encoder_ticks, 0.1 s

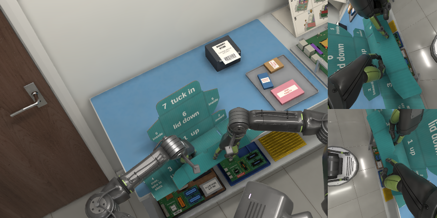R joints 93 24 -87 97 93 -89 18, 412 -55 907, -31 -43 -85, 47 71 -53, 0, tips 32 82 89, 34 140 101, 5 40 64, -10 37 59, -22 38 55. L joints 86 46 -83 111 74 -78 7, 460 162 885, 0 38 -92, -58 76 31, 0, tips 33 -78 94, 28 -110 121, 6 -40 64, -10 -37 59, -22 -37 55. Torso joints 332. Base. Camera -195 181 2231, 56 -1 -83, -21 -97 -13
3102,2320,1064,3156,3102,1035,2250,0,32,82,89,34,140,101,5,40,64,-10,37,59,-22,38,55,3030,2567,1100,3316,2891,1158,2133,0,33,-78,94,28,-110,121,6,-40,64,-10,-37,59,-22,-37,55,332,0,0,2048

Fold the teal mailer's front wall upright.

3102,2301,1045,3129,3097,1015,2263,0,32,82,89,22,150,89,5,40,64,-10,38,59,-22,38,55,3026,2552,1084,3302,2898,1140,2121,0,34,-78,94,36,-108,122,6,-40,64,-10,-37,59,-22,-37,55,331,0,0,2048
